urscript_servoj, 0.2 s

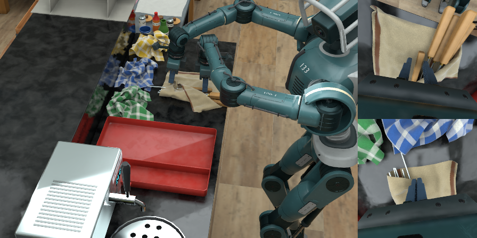R joints 95 21 -100 64 93 -79 -136, 605 -130 39, 13 0 -99, 0 -100 0, 2. L joints 89 -10 -90 62 88 -90 74, 466 -121 28, 1 1 -100, -4 100 1, 29. Torso joints 421. Base. Camera 341 1548 1359, 10 -73 -67, -99 -15 1
servoj([1.6661, 0.3603, -1.7523, 1.1247, 1.6285, -1.3829, -2.3789]) # right
rq_move(250) # right
servoj([1.5477, -0.1693, -1.5693, 1.0876, 1.5355, -1.5670, 1.2997]) # left
rq_move(187) # left
set_torso([0.421])
set_base([0.000, 0.000, 0.0000])

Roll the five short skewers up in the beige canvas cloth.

rq_move(247) # right
servoj([1.5389, -0.1693, -1.5743, 1.0874, 1.5290, -1.5597, 1.2999]) # left
set_base([0.000, 0.000, -0.0001])
